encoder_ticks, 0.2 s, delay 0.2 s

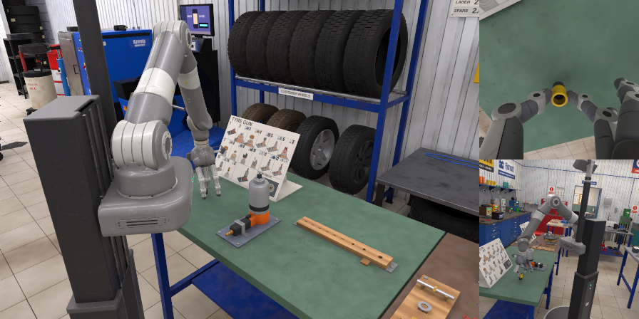R joints -79 51 -2 101 -5 33 141, 183 531 65, 0 0 -100, 27 -96 0, 21, tips 0 -23 175, 30 102 173, 0 21 177, -30 100 173. Torso joints 920. Base. Camera 229 -784 752, 8 91 -40, 100 -9 -2
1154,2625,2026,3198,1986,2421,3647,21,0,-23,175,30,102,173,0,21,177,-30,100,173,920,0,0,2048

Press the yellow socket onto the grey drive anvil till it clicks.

1153,2616,2025,3200,1984,2431,3644,6,0,-1,165,30,95,176,0,-13,161,-30,95,176,920,0,0,2048
